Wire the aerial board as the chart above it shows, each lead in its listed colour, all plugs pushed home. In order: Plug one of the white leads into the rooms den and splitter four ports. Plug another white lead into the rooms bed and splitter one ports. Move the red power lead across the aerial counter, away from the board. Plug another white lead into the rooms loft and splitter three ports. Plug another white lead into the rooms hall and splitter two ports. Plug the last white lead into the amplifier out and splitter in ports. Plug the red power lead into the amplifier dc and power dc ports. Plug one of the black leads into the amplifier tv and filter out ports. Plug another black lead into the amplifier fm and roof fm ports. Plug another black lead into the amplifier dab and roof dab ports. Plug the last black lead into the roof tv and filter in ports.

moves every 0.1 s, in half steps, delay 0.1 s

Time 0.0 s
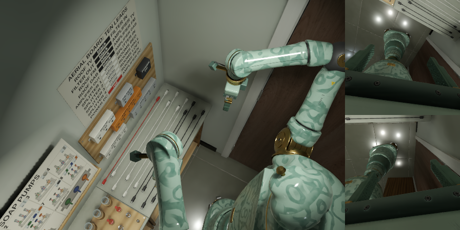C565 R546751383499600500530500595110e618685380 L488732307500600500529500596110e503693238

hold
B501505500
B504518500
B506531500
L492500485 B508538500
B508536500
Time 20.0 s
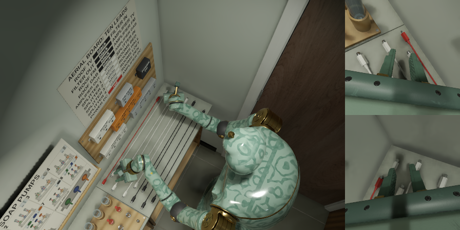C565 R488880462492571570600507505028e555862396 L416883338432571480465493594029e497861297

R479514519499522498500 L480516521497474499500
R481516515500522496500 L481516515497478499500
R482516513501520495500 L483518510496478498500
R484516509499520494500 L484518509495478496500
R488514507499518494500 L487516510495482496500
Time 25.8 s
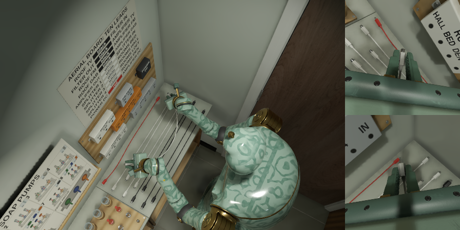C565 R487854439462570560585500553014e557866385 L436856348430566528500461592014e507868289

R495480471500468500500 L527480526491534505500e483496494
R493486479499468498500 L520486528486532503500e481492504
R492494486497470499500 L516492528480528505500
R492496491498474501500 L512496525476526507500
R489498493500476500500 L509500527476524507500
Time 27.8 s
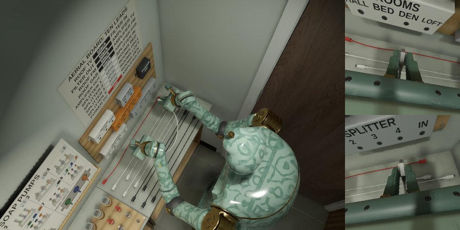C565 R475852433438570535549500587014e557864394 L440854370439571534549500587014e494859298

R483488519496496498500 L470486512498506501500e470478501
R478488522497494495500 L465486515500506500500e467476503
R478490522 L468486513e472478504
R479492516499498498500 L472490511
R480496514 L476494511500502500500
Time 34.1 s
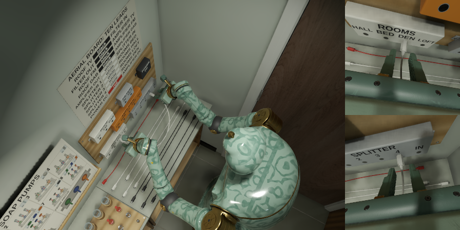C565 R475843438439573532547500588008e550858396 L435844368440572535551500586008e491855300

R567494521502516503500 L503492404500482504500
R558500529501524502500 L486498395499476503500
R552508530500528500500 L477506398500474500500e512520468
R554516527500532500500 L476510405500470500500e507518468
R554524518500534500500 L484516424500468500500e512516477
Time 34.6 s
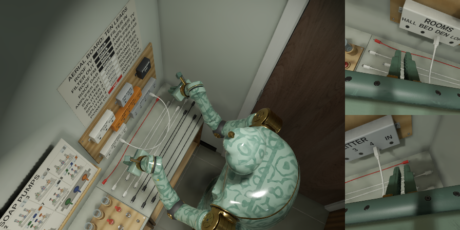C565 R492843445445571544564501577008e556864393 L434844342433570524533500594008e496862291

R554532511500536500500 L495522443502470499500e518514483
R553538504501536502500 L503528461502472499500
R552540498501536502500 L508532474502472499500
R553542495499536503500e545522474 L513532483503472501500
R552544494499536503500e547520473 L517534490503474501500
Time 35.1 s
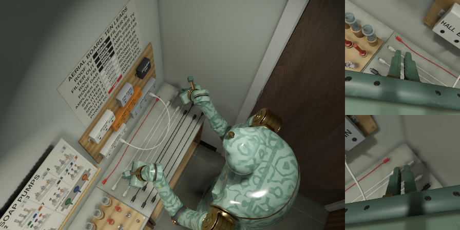C565 R506853447462570560586502551008e568870387 L434851330429570506506498600008e502867288

R552546491498536501500e544516468 L519534494502476499500
R551546489498536501500e540514466 L519534494502476499500
R551546489499536503500 L519536494503474501500
R553546488499536503500 L520536495503474501500
R553544488501536502500 L520534495503474501500
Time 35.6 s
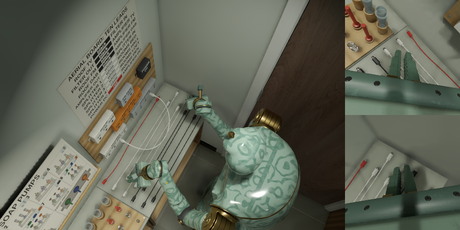C565 R521866444483570569598505519008e580874377 L439861328429570490482495598008e510869289

R552546486501536502500 L520534495503476501500
R552546486498536501500e530504472 L519534494504476500500
R550544487498534501520e528502480 L519534494503474498520
R549544488499534503500e527502487 L519536496502474499500
R540544493498534501500e519502496 L515536498500476500500
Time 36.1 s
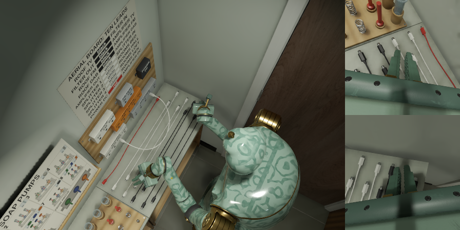C565 R535879441506570571599508485025e588875370 L444871326433570475458493591028e518871292

R511534503499526498500e487500505 L507536501499476498500
R478522515498518497500e457496509 L501534502499478498500
R455512521498510497500e439492519 L497530502499482498500
R443502525498504497500e440490532 L495526503498484497500
R440500527498502497500e439488539 L494522506496486498500
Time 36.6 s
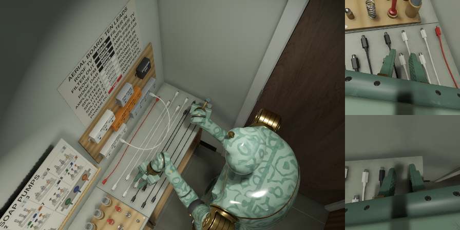C565 R532886444520571568594505466028e577874374 L445880327441570461440494580028e519869297

R440500527500502496500e440484536 L492522507496488498500e482492513
R439500526500502496500e440480532 L490524506498488497500e475490509
R440498525498500497500e443478530 L489522504498488497500e478488515
R448498522498500497500 L493518504498488497500
R460500518 L496514505498492497500
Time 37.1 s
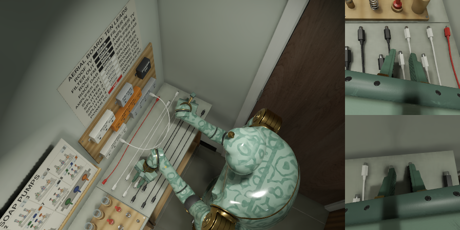C565 R515887451525571566593500464028e561868383 L443887328448571451431499572028e515866302

R476500511 L497508502499496498500
hold
hold
R502498499
L500500500500500500497
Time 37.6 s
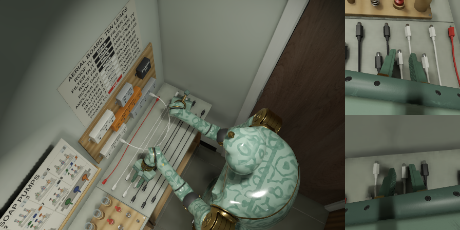C565 R511887453526571566593500464028e559867385 L442888329451571449428500570028e514866303

R502508499 L500508500
R503518501 L499516498
R501520502 L499518498
R500518500 L499516498
R501516497 L502516499
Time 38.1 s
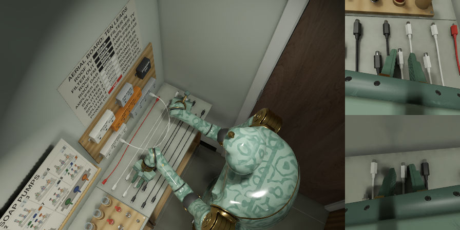C565 R511890454526571566593500464028e560867385 L442892329451571449428500570025e514866302

R502514499 L502516499
R502508499 L500510500
hold
hold
R500504500499500498472 L500504500500500500475
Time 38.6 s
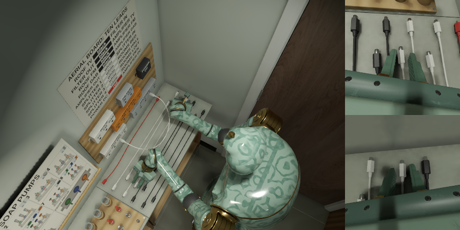C565 R511893453525571566593500464028e561868385 L442894329450570449428500570025e514866301

hold
hold
R502504499
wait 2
R503486498 L502486499
R504468495497498499500 L504470500502504499500
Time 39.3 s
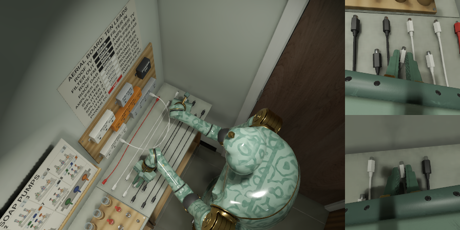C565 R511893453526571566593500464014e560867385 L442894329450570449428500570014e514866302

R509466492500488500500e518508499 L511468496500508500500
R520478486500478500500 L520478491500514500500
R525488483500472500500 L526486490500518500500e517520461
R526492481500470500500 L531490489498522501500
R526488476500468500500 L531488489498524501500
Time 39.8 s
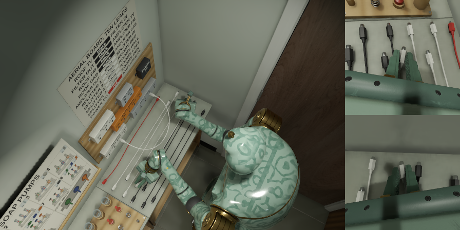C565 R515886450513571569598500481014e572872384 L447887327444571456438500578014e519870294

R520478475500466500500 L527478491500524500500
R509454472500466500500e541508504 L521454497500526500500
R496430468500466500500e513502502 L516432504500528500500
R479422471500466500500e484496500 L510420513498532501500
R464420472500464500500e464492502 L502420520498534501500
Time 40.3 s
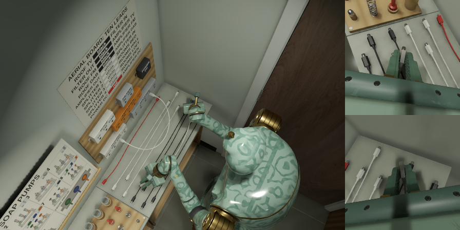C565 R517874442489571570599500515014e580874384 L453875327435571472461499592014e521872289

R453430478500464500500e457490509 L496432525500532500500
R447444484500464500500e456488516 L492444530500532500500
R444454486500464500500e460486518 L489452534498532501500
R442458483498462501500e461484520 L489458534498532501500
R438460476498462501500e462482517 L488464535501534502500
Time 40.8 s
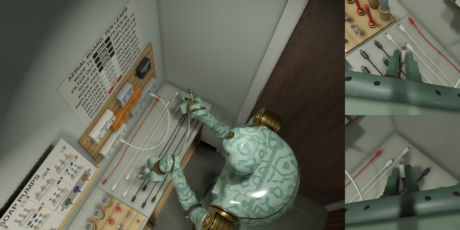C565 R503857437466571562588500548014e568870388 L451859335429571493491501600014e514869293

R436462468500464500500e458480510 L484470537501534502500
R430462450500464500500e454480501 L481476536500534500500
R427464436501464502500 L480482537500534500500
R428468426501468502500 L479490535500532500500
R431474420498470501500 L478496533500530500500
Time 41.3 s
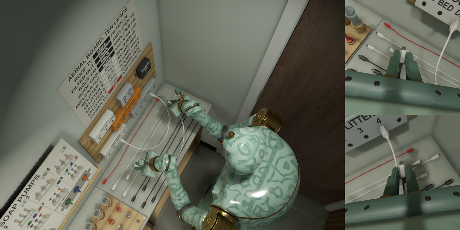C565 R484847424447571547566499575014e555864387 L446852345431570516524501597014e503866291

R430482422498472501500e462480490 L476498534502528499500
R431492431500476500500e470480503 L474500535502526499500e453480478
R435512450500484500500 L469504543500520500500e451476482
R439530466499492503500 L464508546500516500500
R451536482 L468508541500510500500
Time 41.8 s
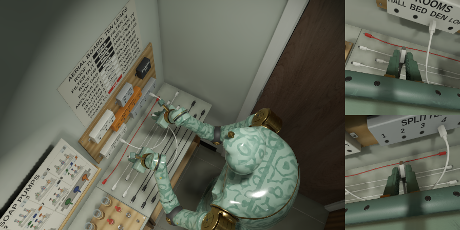C565 R465847405439571535549499587014e548860387 L438853356437571531545501589014e490860288

R464532493 L476508530503506501500
R483518498 L488504516
R496504500500500500500
hold
hold
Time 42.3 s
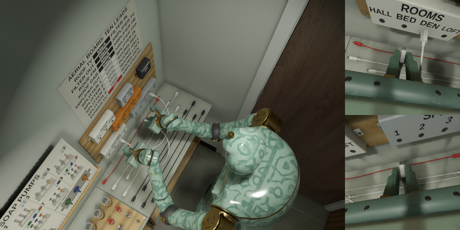C565 R458852404438571534549500587014e547859389 L433854362438570535549500587014e488858288

hold
hold
hold
hold
hold
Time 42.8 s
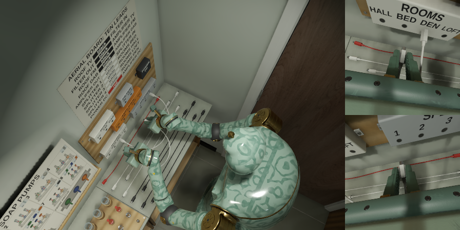C565 R458852404438571534549500587014e547859389 L433854362438570535549500587014e488858288

R490494510500498500500 L488492502500498500500
R479488519 L472486504
R475490521500496500500 L470488508500498500500
R478492517 L473490509501498502500
R478494515 L477492508
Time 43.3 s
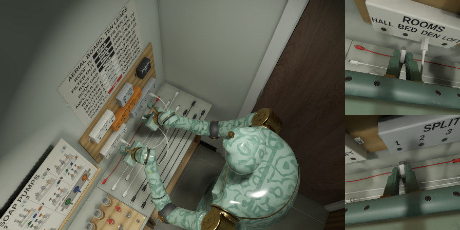C565 R453850408438571533547500588014e544855392 L428852363438570534547500588014e484854290

R480496514 L480496509
R483498510 L483500510
R486500508 L484498509
R488498507 L486498508
R487502510 L486500508
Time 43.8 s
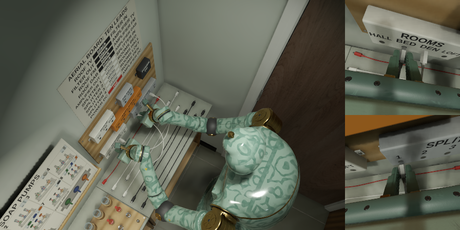C565 R448850410438571533547500588014e541852394 L423852365437570534547500588014e482852292

R484502512 L483502510
R482502513 L479502512
R482502513
hold
hold
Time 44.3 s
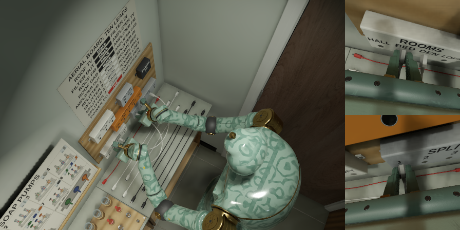C565 R446850411438572533547500588014e540851395 L421852366438571533547500588014e481850293

hold
R498502504501500502500e505500509 L493500504501500502500
R504500500500500500500 L497500499500500500500
R506500499 L499500498
hold
hold
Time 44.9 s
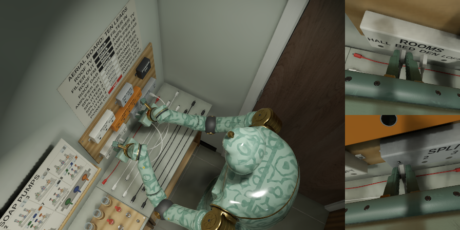C565 R446850411438571532546500589014e540851396 L421851366438571533548500588014e481851293

R504500500499500498514 L498500501498498501514
hold
L500500500501500502500
hold
R504496495 L505496497
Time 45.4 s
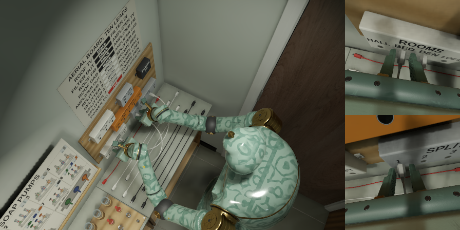C565 R447850411438572532546500589028e541851395 L421852366438571533547501588028e481851293

R514486492 L516486491
R527476487 L528476484e506506499
R539470484 L536470475e508510498
R550470487501502502481 L537470463500500500481
R566478504501506502500 L535478443
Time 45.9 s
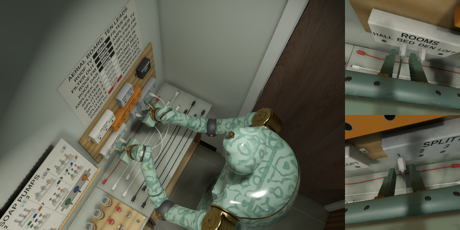C565 R454845408438572532546500589028e542854391 L427846362438571533547500588028e484854292

R580484523502508499500 L532484427500496500500
R581490546502512499500 L519492429500492500500
R575496568500514500500e532520512 L504496442499488498500
R569500580500516500500e530516524 L497498454497486499500
R566502587500518500500e527512526 L494500457497486499500
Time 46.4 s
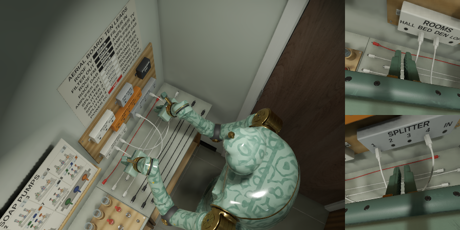C565 R474842420440571538555501584008e551861391 L432843345436571530542500591008e489859287

R564504588502518499500e527510528 L491502457500484500500
R561510587502520499500e529508532 L487508457500480500500
R557520587500524500500e539510536 L480518461500478500500
R548534585498526501500e548512540 L473530465502478499500
R535554577498530501500e555514536 L465546471504476500500
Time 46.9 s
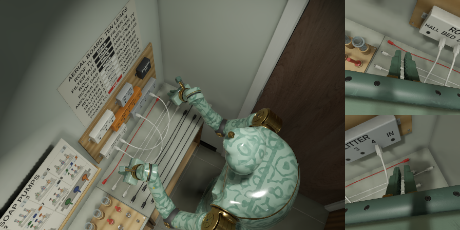C565 R491845444449571549570501572008e561864400 L428846334432571518525500597008e491862282

R521572566499534503500e556514526 L456562479504472500500
R508584555499534505500e547512514 L449572488504472500500
R501590546499534505500e533508506 L449578495504474500500
R496594541498536504500e520506503 L447580496505474501500
R494592538499534505521 L450578496505476501526
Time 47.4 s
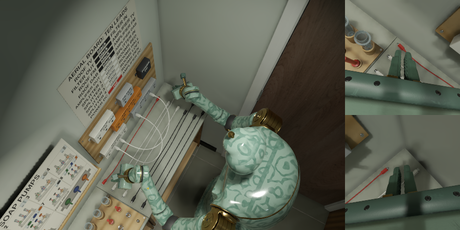C565 R494864460463571560587504549008e571866404 L417863330429571504502496600008e489861276

R491586533500532504500 L451576498504476500500
R484576525499532503500 L454568501504474500500e485486522
R469550506500528500500 L467550503502478499500
R456526488501522497500 L478530506497482499500
R447510475501520497500 L483520507497484499500
